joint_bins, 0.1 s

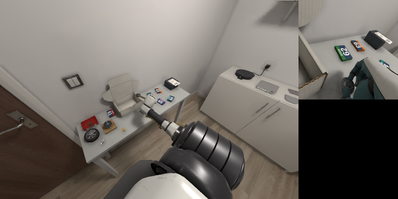R joints 5 30 84 -8 -65 82, 455 -524 33, 24 0 -97, 30 -95 7, 6, tips 18 31 106, 18 61 108, 6 44 66, -9 40 59, -21 39 54. Torso joints 403. Base. Head -48 45. Camera 50 -67 708, 47 -53 -71, -75 -67 1

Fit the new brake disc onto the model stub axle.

123 122 140 110 122 134 0 128 128 128 128 128 128 128 128 127 128 128 128 128 128 128 128 128 128 128 128 128
